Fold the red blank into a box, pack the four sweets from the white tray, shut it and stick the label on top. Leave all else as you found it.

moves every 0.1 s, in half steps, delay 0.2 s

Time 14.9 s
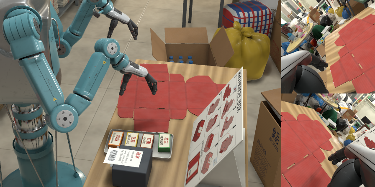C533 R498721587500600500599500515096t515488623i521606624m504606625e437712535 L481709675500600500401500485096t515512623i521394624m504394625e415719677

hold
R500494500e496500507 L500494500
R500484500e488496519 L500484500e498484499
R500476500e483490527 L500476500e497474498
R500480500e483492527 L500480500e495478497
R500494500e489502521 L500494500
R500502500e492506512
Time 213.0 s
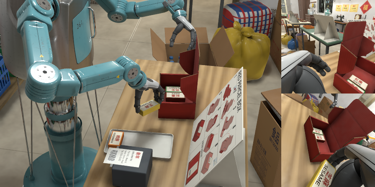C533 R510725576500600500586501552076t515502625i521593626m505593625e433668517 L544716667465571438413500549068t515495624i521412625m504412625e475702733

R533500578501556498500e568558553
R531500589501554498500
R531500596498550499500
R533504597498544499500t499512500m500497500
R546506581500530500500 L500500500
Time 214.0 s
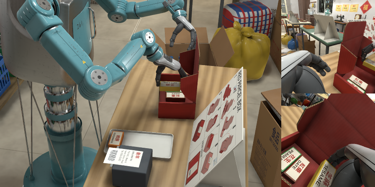C533 R533727611500600500600500495076t514502624i521593626m505593625e467688552 L545716667465571438413500549068t515495624i521412625m504412625e476702733

Rt502512501
hold
R500504500
R503526499
R504548498
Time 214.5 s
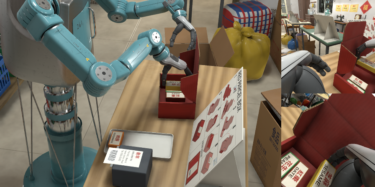C533 R536727611500600500600500495076t515502625i521593626m505593625e468687553 L545716667465571438413500549068t515495624i521412625m504412625e476702733

R504560498
R501562498
R500556500
R499548502
R500538504
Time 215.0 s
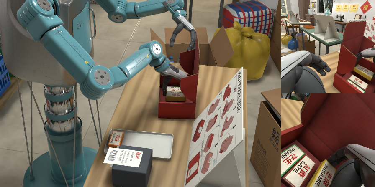C533 R537742611500600500600500495076t515502625i521593626m505593625e465692556 L544716667465571438413500549068t515495624i521412625m504412625e476702733

R501526506
R501514503
hold
hold
R500498500
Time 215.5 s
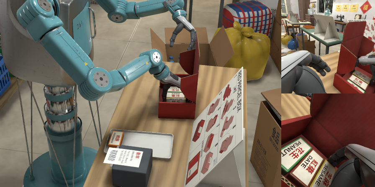C533 R537748612500600500600500495076t515502625i521593626m505593625e464694558 L544716667465571438413500549068t515495624i521412625m504412625e476702733

Rt500509500i500494500m500497500
Rt500503500i500498500m500499500
R500500500t500499500i500501500m500501500
Rt500499500i500501500m500502500
Rt500498500i500502500m500502500
Rt500498500i500502500m500503500
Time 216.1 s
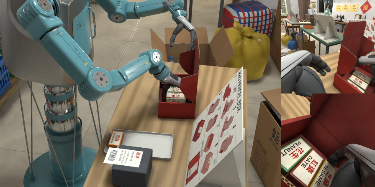C533 R537748612500600500600500495079t515500625i521594625m505594625e464694558 L545716667465571438413500549068t515495624i521412625m504412625e476702733

Rt500496500i500504500m500504500
hold
Rt500497500
hold
R500494500
R500466500e508484491
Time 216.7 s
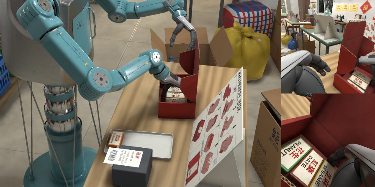C533 R537748612500600500600500495088t515495624i521599625m505598625e464694558 L544716667465571438413500549068t515495624i521412625m504412625e476702733

R500436500e514474485
R498424499e515474484
R488426497e512478481
R458444488e490488467
R426466474500498500500t500497500i500502500m500502500e466498450
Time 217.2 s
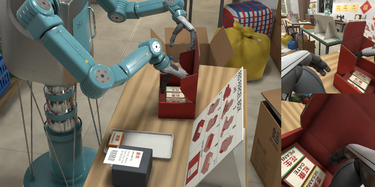C533 R536733612500600500600500495089t515495624i521599625m505599625e466689554 L544716667465571438413500549068t515495624i521412625m504412625e475702733

R415484451500490500500e445494427
R425494428499480502500i500502500
R447500405499466502500
R464504392499456502500
R470504398501450503500
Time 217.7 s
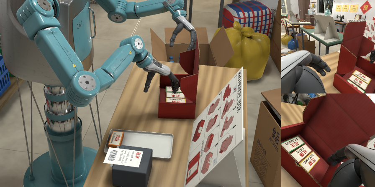C533 R517728593500600499599500514094t515492624i521601625m505601625e451685534 L545716667465571438413500549068t515495624i521412625m504412625e475702733

R464504415502446501500
R459502434502446501500
R454504445500446500500
R454504454500446500500
R451506457500446500500
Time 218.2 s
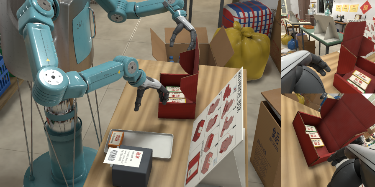C533 R508729575500600500584500555094t515492624i521601625m505601625e433668517 L544716667465571438413500549068t515495624i521412625m504412625e475702733

R452506460500448500500
R451506462501448503500
R450506463501446503500
R450506463500444500500
R446510461500446500500
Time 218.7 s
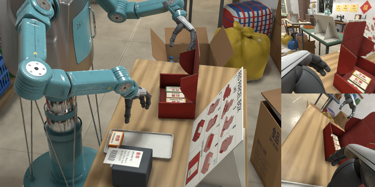C533 R495730565500600500549500587094t515492624i521601625m505601625e424661513 L544716667465571438413500549068t515495624i521412625m504412625e475702733

R443516459500450500500
R445528460500466500500
R450538463499484502500
R469528478
hold
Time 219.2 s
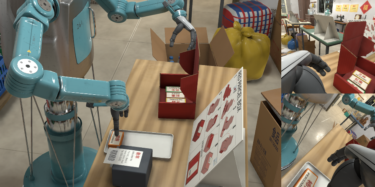C533 R479737554500600500515500599094t515492624i521601625m505601625e418659512 L544716667465571438413500549068t515495624i521412625m504412625e475702733

hold
R500500500
R500504500
R500522500500498500500
R500542500500496500500
R500548500
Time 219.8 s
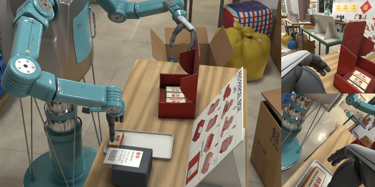C533 R479739553500600500515500599094t515492624i521601625m505601625e418659512 L544716667465571438413500549068t515495624i521412625m504412625e475702733

R500544500e516516505
R500526500
R500508500
hold
Rt500502500i500496500m500497500
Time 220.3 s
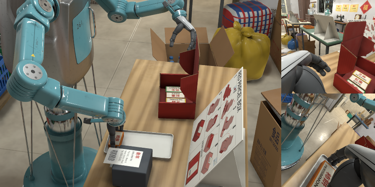C533 R479748553500600500513500599094t515492624i521601625m505601625e421663513 L545716667465571438413500549068t515495624i521412625m504412625e475702733

Rt500508500i500491500m500491500
Rt500511500i500488500m500488500
Rt500510500i500495500m500495500
Rt500499500i500499500
Rt500504501i500497501m500499500
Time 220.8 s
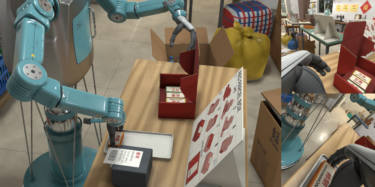C533 R479748553500600500513500599077t515500624i521592625m505592625e421663513 L545716667465571438413500549068t515495624i521412625m504412625e475702733

Rt500510501i500493501m500496500
Rt500514501i500491501m500495500
hold
hold
R500472500t501513501
R502442501500502500500
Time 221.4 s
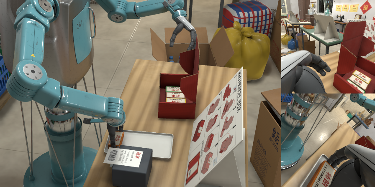C533 R479748553500600500513500599076t515501625i521591626m505591625e421663513 L544716667465571438413500549068t515495624i521412625m504412625e475702733

R510430506500508500500
R521436516500518500500
R537452528500532500500
R549468538500546500500
R558480544500552500500
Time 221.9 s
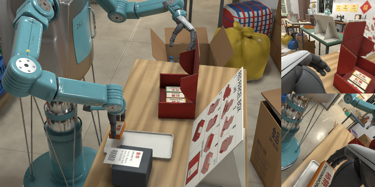C533 R482733555500600499523501597075t515501625i521591626m505591625e418657511 L544716667465571438413500549068t515495624i521412625m504412625e475702733

R559484545501554498500
R556486545503554499500
R556486545503552499500
R556488545500552500500
R556488545500554500500
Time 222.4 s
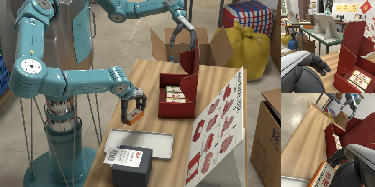C533 R498728568499600500568500573075t515501625i521591626m505591625e425661513 L544716667465571438413500549068t515495624i521412625m504412625e475702733

R556486550501554498500
R554488553501554498500
R549492564500554500500e572550543
R542494576498554499500
R536496589498552499500
